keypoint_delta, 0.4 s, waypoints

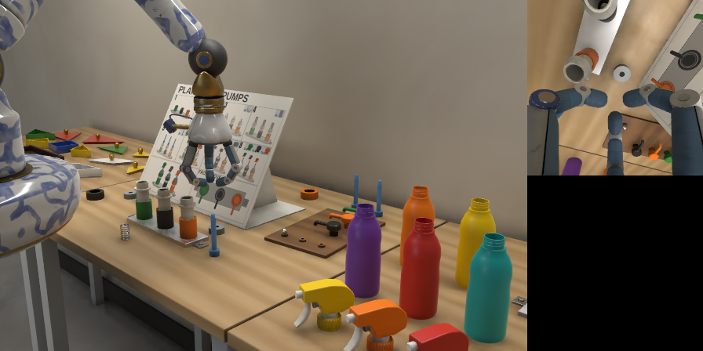R -109 327 1110, -1 100 0, 78 1 62, 21, tips 0 -19 132, 16 9 133, -16 10 133. Base. Camera 435, 0 27 96, 100 1 0

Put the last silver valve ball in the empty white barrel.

R643567469499500498506499503t500500500i500500500m500500500 B500500500
